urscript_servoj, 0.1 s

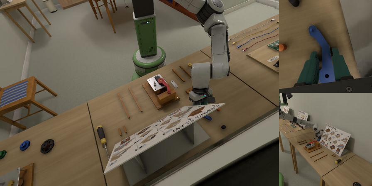R joints -64 62 98 79 -51 -61 141, 872 162 17, 35 9 -93, 25 -97 0, 29. Torso joints 500. Base. Camera 1150 -99 648, -58 -6 -81, 11 98 -15
servoj([-1.1130, 1.0899, 1.7057, 1.3788, -0.8816, -1.0689, 2.4582])
rq_move(176)
set_torso([0.500])
set_base([0.000, 0.000, 0.0000])

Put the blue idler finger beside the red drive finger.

rq_move(255)
